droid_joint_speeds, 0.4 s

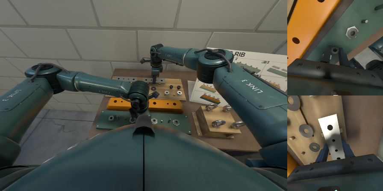R joints 85 1 -111 35 -75 74 -53, 610 -73 866, -1 0 -100, 100 -6 -1, 43. L joints 77 19 -97 118 -106 86 36, 305 14 882, 0 0 -100, -90 -43 0, 24. Torso joints 412. Base. Head 0 52. Camera 104 0 1332, 62 0 -79, 0 -100 0

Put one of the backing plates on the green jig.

[0.00, 0.00, 0.00, 0.00, 0.00, 0.00, 0.00, 0.69, 0.09, 0.18, 0.05, 0.15, 0.09, 0.03, -0.04, 0.85, -0.001, 0.000, 0.000, 0.000, 0.00, 0.00]
